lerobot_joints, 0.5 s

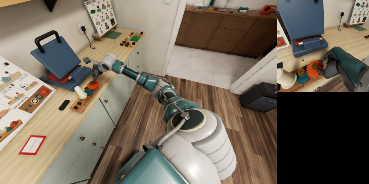R joints 43 36 -34 90 44 -62 55, 674 -144 95, 14 50 -85, 96 -26 0, 17, tips 15 25 125, 15 69 126, 6 43 72, -10 40 63, -22 39 57. Torso joints 680. Base. Camera 109 -53 573, 45 -40 -80, -66 -75 0
{"j1.pos": 42.9, "j2.pos": 36.4, "j3.pos": -34.3, "j4.pos": 90.1, "j5.pos": 43.7, "j6.pos": -61.8, "j7.pos": 55.3, "grip.pos": 17, "thumb_x.pos": 15.5, "thumb_y.pos": 24.7, "thumb_z.pos": 124.7, "index_x.pos": 15.3, "index_y.pos": 69.5, "index_z.pos": 125.7, "middle_x.pos": 6.3, "middle_y.pos": 43.2, "middle_z.pos": 72.2, "ring_x.pos": -10.0, "ring_y.pos": 40.4, "ring_z.pos": 63.4, "little_x.pos": -21.6, "little_y.pos": 39.1, "little_z.pos": 56.8, "t1.pos": 679.7, "forward.pos": 0.0, "left.pos": 0.0, "turn_left.pos": 0.0}

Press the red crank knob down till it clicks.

{"j1.pos": 51.4, "j2.pos": 33.1, "j3.pos": -40.8, "j4.pos": 87.4, "j5.pos": 36.7, "j6.pos": -73.5, "j7.pos": 54.1, "grip.pos": 18, "thumb_x.pos": 15.6, "thumb_y.pos": 24.5, "thumb_z.pos": 124.7, "index_x.pos": 15.3, "index_y.pos": 69.2, "index_z.pos": 125.7, "middle_x.pos": 6.3, "middle_y.pos": 43.2, "middle_z.pos": 73.8, "ring_x.pos": -10.1, "ring_y.pos": 40.7, "ring_z.pos": 66.1, "little_x.pos": -20.7, "little_y.pos": 39.1, "little_z.pos": 59.5, "t1.pos": 679.7, "forward.pos": -0.1, "left.pos": 0.1, "turn_left.pos": 0.0}
